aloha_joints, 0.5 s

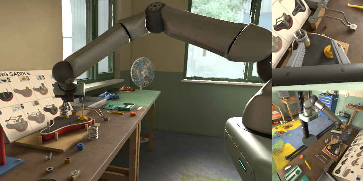R joints 27 63 42 82 -108 71 -58, 730 -182 150, 37 -73 -58, -89 -45 -1, 54. Torso joints 557. Base. Camera 269 483 313, 25 -96 -15, -97 -26 3
[0.474, 1.107, 0.731, 1.425, -1.879, 1.231, -1.015, 0.49, 0.557, 0.000, 0.000, 0.000]

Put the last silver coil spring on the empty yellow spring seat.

[0.475, 1.067, 0.741, 1.738, -1.887, 1.381, -0.713, 0.49, 0.556, 0.000, 0.000, 0.000]
